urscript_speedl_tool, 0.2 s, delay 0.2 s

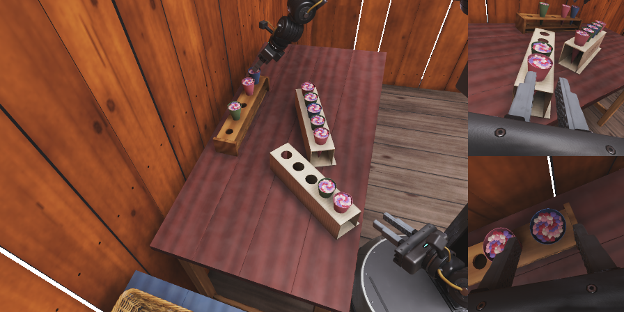R 12 726 1098, -52 79 32, 52 0 86, 63. L 274 729 380, -53 21 83, 85 2 53, 24. Base. Camera 899, -9 75 65, 99 12 0

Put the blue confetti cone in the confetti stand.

speedl(in_tool([0.004, -0.002, 0.104, -0.02, 0.02, -0.01]), a=5) # right
rq_move(123) # right
speedl(in_tool([0.000, 0.000, 0.000, 0.00, 0.00, 0.00]), a=5) # left
rq_move(198) # left
set_base([0.000, 0.000, 0.00])
